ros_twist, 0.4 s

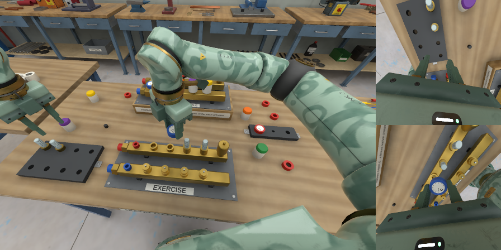R 397 -39 1054, -1 0 -100, -90 -44 1, 41. L 506 322 1049, -1 1 -100, 72 -70 -1, 43. Base. Head -14 50. Camera 137 -18 1380, 62 -15 -77, -24 -97 0

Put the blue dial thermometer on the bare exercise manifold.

right_twist: {linear: {x: -0.031, y: 0.230, z: -0.024}, angular: {x: 0.00, y: 0.00, z: 0.00}}
right_gripper: {position: 0.031}
left_twist: {linear: {x: 0.041, y: 0.136, z: -0.138}, angular: {x: 0.01, y: -0.01, z: 1.11}}
left_gripper: {position: 0.043}
cmd_vel: {linear: {x: 0.000, y: 0.000}, angular: {z: 0.000}}
head: {pan: 0.00, tilt: 0.00}
